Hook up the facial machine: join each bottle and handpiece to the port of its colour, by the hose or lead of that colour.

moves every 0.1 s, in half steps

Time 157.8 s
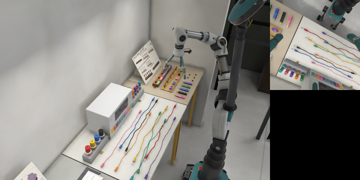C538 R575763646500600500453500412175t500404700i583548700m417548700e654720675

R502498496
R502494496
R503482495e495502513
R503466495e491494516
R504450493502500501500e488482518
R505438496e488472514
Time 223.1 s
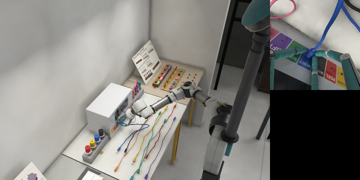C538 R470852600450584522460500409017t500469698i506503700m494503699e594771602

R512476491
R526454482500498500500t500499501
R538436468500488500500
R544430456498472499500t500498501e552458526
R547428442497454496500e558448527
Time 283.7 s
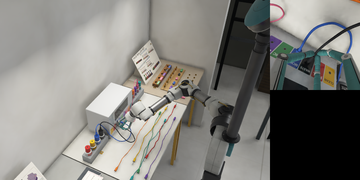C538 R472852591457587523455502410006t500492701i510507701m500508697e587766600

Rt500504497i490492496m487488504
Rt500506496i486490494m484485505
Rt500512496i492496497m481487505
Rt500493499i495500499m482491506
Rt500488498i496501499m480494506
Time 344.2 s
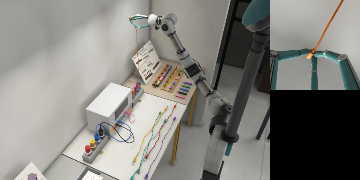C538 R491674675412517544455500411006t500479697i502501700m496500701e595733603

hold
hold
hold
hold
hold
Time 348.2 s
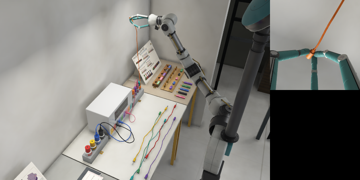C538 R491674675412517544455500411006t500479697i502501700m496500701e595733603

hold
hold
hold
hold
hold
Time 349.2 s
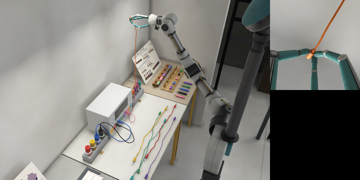C538 R491674675412517544455500411006t500479697i502501700m496500701e595733603

R514498499
R525502504
R545506513
R559508518
R568510521
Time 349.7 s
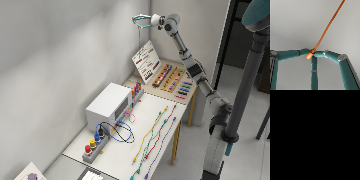C538 R498675678412517544455500411006t500479697i502501700m496500701e599735605

R574510522
R574510522
R574512524
R574512524
R572512523
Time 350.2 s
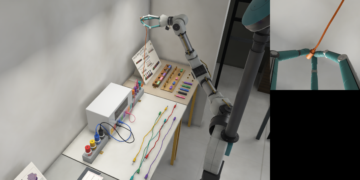C538 R512678684412517544455500411006t500479697i502501700m496500701e608739608

R574510522
R574510522
R574510524
R574510524
R572512523
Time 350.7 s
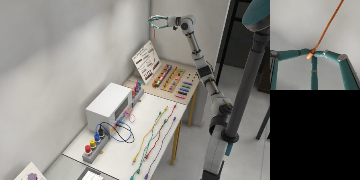C538 R526681689412517544455500411006t500479697i502501700m496500701e618742610

R568516521
R551534514
R531556505
R512580499
R502596496
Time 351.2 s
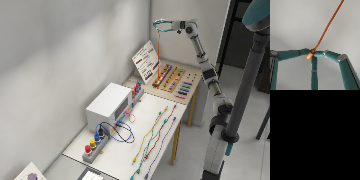C538 R534691692412517544455500411006t500479697i502501700m496500701e628749611

R499604493
R499606486e582560494
R492602473499496497500e586550487
R486596458498494495500
R477584442497492489500
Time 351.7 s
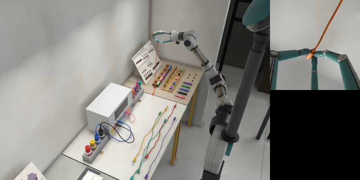C538 R533712689412518543456500410006t500479697i502501700m496500701e643760610

R470574429496490486500
R464562419495488484500
R462554414496486482500
R461548408496486482500
R460544406496488482500
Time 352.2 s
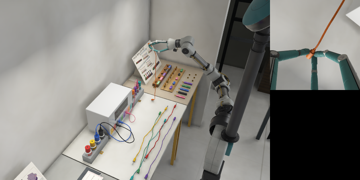C538 R525725673411529536463502407006t500479697i502501700m496500701e649762609

R460542406496488482500
R460540406495488484500
R458540405495488484500
R459540403495488484500
R459540403496488482500
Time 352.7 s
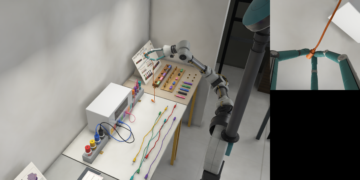C538 R517734654413540528471503404006t500479697i502501700m496500701e647763609

R460540406496486482500
R462544407495486484500
R463550409495486484500
R466556411495488484500
R469562415496488482500
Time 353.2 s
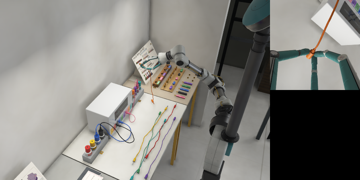C538 R510745636416551519480503402006t500479697i502501700m496500701e641766610

R473568420496488482500
R476574423496488482500
R479576425495488484500
R478578427495488484500
R478576427495488484500
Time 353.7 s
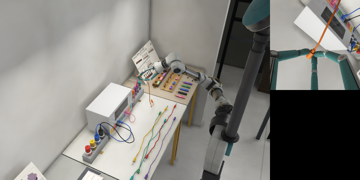C538 R505761621421561511488502401006t500479697i502501700m495500701e638769609

R478578427495488484500
R480578428496488482500
R481572433497488485500
R486550449
R493526471
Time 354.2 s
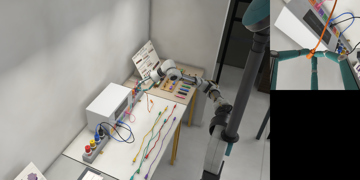C538 R502776609427568504495501400006t500479697i502501700m495500701e633774609

R499508486499498497500
R501500494
hold
hold
hold
R497510485499498497500
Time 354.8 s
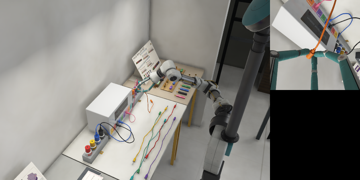C538 R502777608428569503496500400006t500479697i502501700m495500701e632774609

R493522476500496496500
R494524474
R496514482
hold
hold
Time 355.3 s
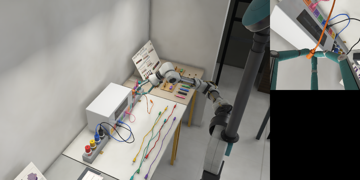C538 R501780605429570502497500400006t500479697i502501700m495500701e631775608

hold
hold
hold
R505520496499504497500
R510546494499510493500
R517574493499514490500
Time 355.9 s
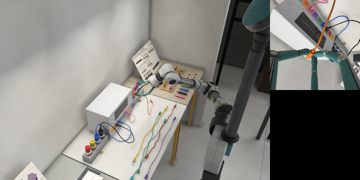C538 R502785605430572504495500400006t500479697i502501700m495500701e632776608

R522590494497518489500
R522602494497518489500
R523608492498520487500
R522610494498520487500
R522608496498520487500
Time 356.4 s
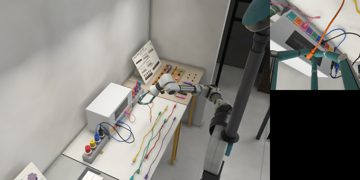C538 R506806605437577511482499402006t500479697i502501700m495500701e636781607

R522608505498520487500
R520606513498522487500
R516604529496522486500
R511598542496524486500
R505592557497522485500
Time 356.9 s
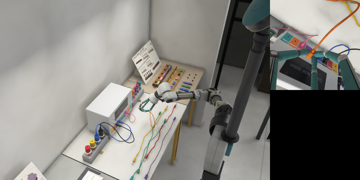C538 R510827611447583517467498406006t500479697i502501700m495500701e638787604

R500584568499522486500
R488582569498520487500
R476580566499516490500
R462576557
R454572548
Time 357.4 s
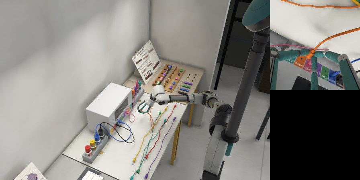C538 R507844624455587521457500410006t500479697i502501700m495500701e631793602

R453560536
R459546526
R473526513
R486512506502502501500
hold
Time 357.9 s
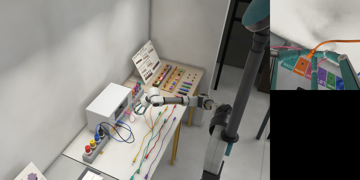C538 R500852629455587522456500410006t500479697i502501700m495500701e623797600

hold
hold
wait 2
R481496506503498504500
R465498515505498507500
R453498520
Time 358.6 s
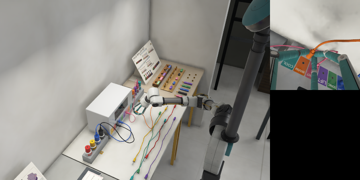C538 R498852630454586522457500410006t500479697i502501700m495500701e622798599

R456500519
R465496515501500503500
R475496509501500503500
R483496507
R486496506499500502500
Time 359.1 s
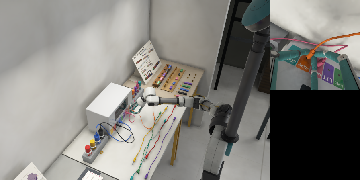C538 R491852633452585523457500410006t500479697i502501700m495500701e615799598

R489496508487500507500
R491496509475500514500
R491494509476500514500
R487494507486500509500t500521494i469483482m535482481
R484494500508500498500t500524492i465481478m538480477
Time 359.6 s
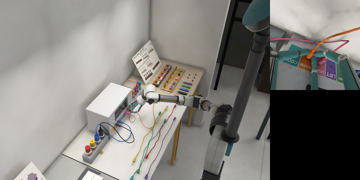C538 R489852635447584514457488411006t500479697i503501700m496501701e615798598

R480496494525500488500t500526491i462479476m540478475
R480500491537500481500i461479476
R481500490543498480500
R482498491533498486500
R487496495517498493500
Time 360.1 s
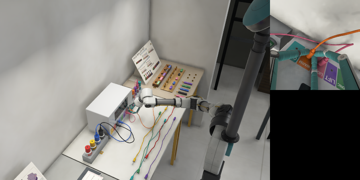C538 R488852635456585531457510410006t500479697i503500700m497500700e609799596

R488494501495500504500m540479475
R493492505479498514500
R498492504479498514500
R504494500485498510500
hold
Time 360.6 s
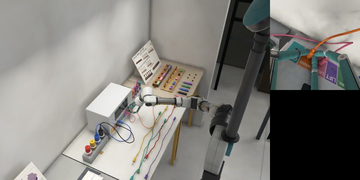C538 R488852635453585525456502410005t500479697i504500700m497500700e611799597

R503496495
hold
Rt500526491
Rt500523493i465481479m536481478
Rt500517495i471485484m530484483
Rt500492500i502503499m500502498
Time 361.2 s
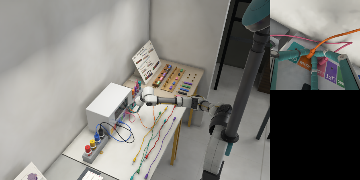C538 R488852635452584523457500410006t500478697i504500700m497500701e612799597

Rt500489500m498503499
Rt500489500
R501496498i500501500
Rt500500501
Rt500502502
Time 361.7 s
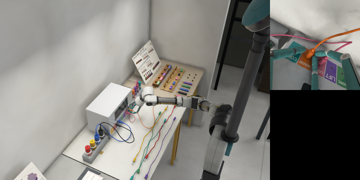C538 R488852635452584523457500410018t500468698i506503699m494503700e612799597

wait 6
R501498498
hold
hold
hold
R512474491
R526450485
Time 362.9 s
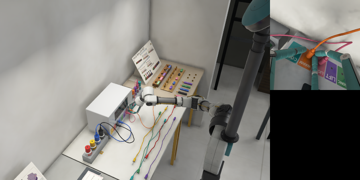C538 R488852635452584523457500410017t500469699i506503699m494503700e612799597

R544420481500504500500
R561402480498510499500
R570388483497514501500
R577380492496518500500
R586382510496522500500
